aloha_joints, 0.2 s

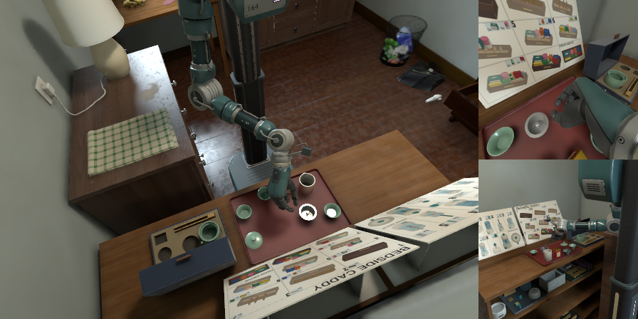R joints 10 12 -35 85 -29 -61 114, 560 -85 96, 46 28 -84, 55 -83 2, 3, tips 15 33 124, 16 59 125, 6 43 74, -10 40 66, -21 39 59. Torso joints 901. Base. Camera 884 -289 902, -58 10 -81, 33 94 -11
[0.167, 0.218, -0.618, 1.478, -0.506, -1.063, 1.997, 0.03, 0.015, 0.033, 0.124, 0.016, 0.059, 0.125, 0.006, 0.043, 0.074, -0.010, 0.040, 0.066, -0.021, 0.039, 0.059, 0.901, 0.000, 0.000, 0.000]

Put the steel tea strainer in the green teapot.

[0.219, 0.186, -0.676, 1.395, -0.459, -1.021, 1.948, 0.04, 0.015, 0.032, 0.125, 0.016, 0.062, 0.125, 0.006, 0.043, 0.074, -0.010, 0.040, 0.066, -0.021, 0.039, 0.060, 0.901, 0.000, 0.000, 0.000]
